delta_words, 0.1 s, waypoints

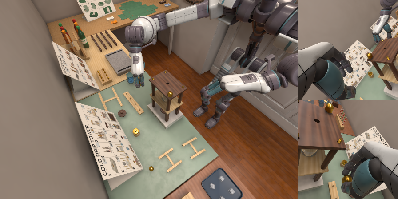R -74 614 561, 0 100 -1, -6 -1 -100, 16, tips 22 38 153, 34 74 155, 9 75 155. L 237 467 319, -34 94 -1, 94 34 1, 36, tips 21 -30 153, 34 -86 155, 9 -86 154. Base. Camera 861, -3 82 58, 100 4 0

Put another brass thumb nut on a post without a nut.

R right 13 up 85 near 29 tipaway 0 close 15t501516495i499492498m499492497 L right 1 up 1 tipaway 0 open 1t500500500i499498500 B500500501
